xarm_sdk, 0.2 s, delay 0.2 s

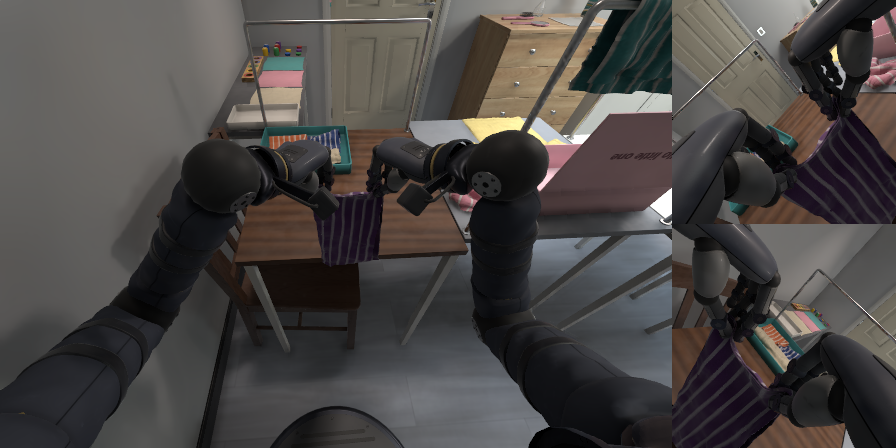R 487 -104 1040, 33 18 -93, 81 46 37, 0, tips 16 40 125, 22 52 126, 4 49 126, -13 47 121, -28 49 110. L 487 -7 1041, 32 -19 -93, -80 47 -38, 0, tips 15 -42 123, 21 -56 125, 4 -53 125, -13 -49 122, -28 -51 109. Base. Head -4 48. Camera 129 -6 1347, 67 -5 -74, -7 -100 0
right.set_servo_cartesian([486.6, -104.2, 1039.7, 158.1, 0.0, 119.4])
right.set_gripper_position(0)
right.move_thumb(16.0, 39.7, 125.2)
right.move_index(22.4, 51.7, 126.1)
right.move_middle(4.2, 49.4, 125.6)
right.move_ring(-12.6, 46.7, 121.4)
right.move_little(-27.7, 49.0, 109.6)
left.set_servo_cartesian([486.7, -6.6, 1041.1, -157.9, 0.0, -120.8])
left.set_gripper_position(0)
left.move_thumb(14.9, -42.2, 123.1)
left.move_index(20.9, -55.9, 125.4)
left.move_middle(4.3, -52.7, 124.8)
left.move_ring(-12.7, -49.1, 121.8)
left.move_little(-27.6, -51.1, 109.1)
base.move(0.0, 0.0, 0.0)
head.move(-4.1, 48.0)

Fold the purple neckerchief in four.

right.set_servo_cartesian([486.8, -104.3, 1030.6, 158.1, 0.0, 119.4])
right.move_thumb(16.7, 56.6, 119.0)
right.move_index(20.5, 41.3, 122.0)
right.move_middle(4.4, 45.7, 123.6)
right.move_ring(-12.6, 47.0, 121.7)
right.move_little(-27.8, 49.3, 109.5)
left.set_servo_cartesian([486.8, -6.6, 1031.9, -157.9, 0.0, -120.6])
left.move_thumb(16.1, -52.3, 119.1)
left.move_index(20.6, -48.8, 123.0)
left.move_middle(4.7, -49.9, 123.6)
left.move_ring(-12.7, -49.5, 121.8)
left.move_little(-27.7, -51.5, 109.1)
base.move(0.1, 0.0, 0.0)
